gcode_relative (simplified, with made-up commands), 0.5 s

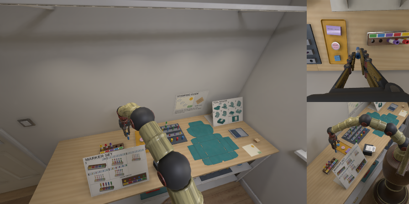R 753 159 158, 0 -1 -100, 9 100 0, 15. Base. Camera 63 163 1015, 75 -28 -60, -35 -94 0

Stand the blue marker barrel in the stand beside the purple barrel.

G91 G1 X-14.0 Y102.7 Z-13.6 A-0.1 B-0.5 C0.5 S0.3
